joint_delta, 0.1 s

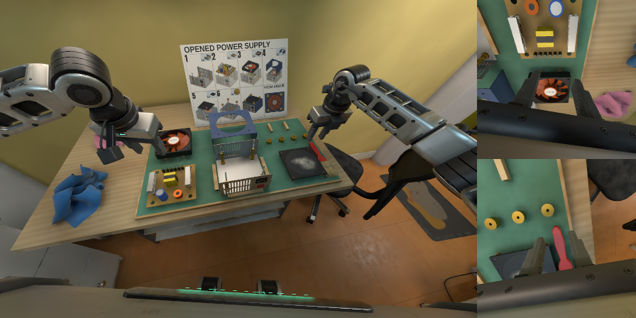R joints 63 37 -58 75 -116 93 17, 548 -255 64, 8 2 -100, 24 -97 0, 37. L joints 73 64 -69 130 74 -96 62, 383 246 151, 23 6 -97, 0 100 6, 51. Torso joints 452. Base. Head 3 51. Camera 116 3 459, 62 3 -78, 5 -100 0

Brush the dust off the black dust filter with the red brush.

R496499498497498494496500 L500500500500500500501500 E500500
